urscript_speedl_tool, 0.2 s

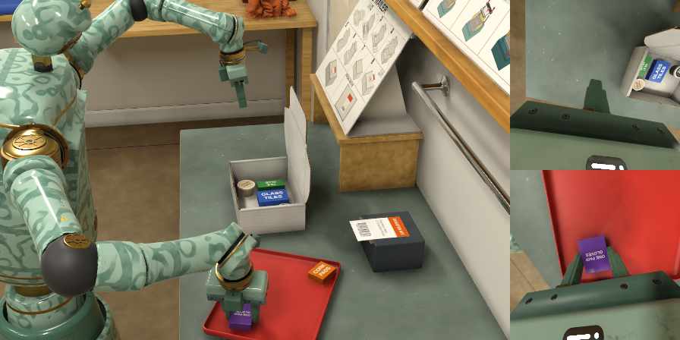R -50 911 1021, 6 96 26, 99 -1 -17, 43. L -54 750 1681, 15 99 1, 14 -1 -99, 0. Base. Camera 933, -1 50 87, 100 3 0

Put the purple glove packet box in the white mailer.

speedl(in_tool([0.078, 0.000, -0.121, -0.02, 0.00, 0.18]), a=5) # right
rq_move(181) # right
speedl(in_tool([0.000, 0.000, 0.000, 0.00, 0.00, 0.00]), a=5) # left
rq_move(255) # left
set_base([0.000, 0.000, 0.00])
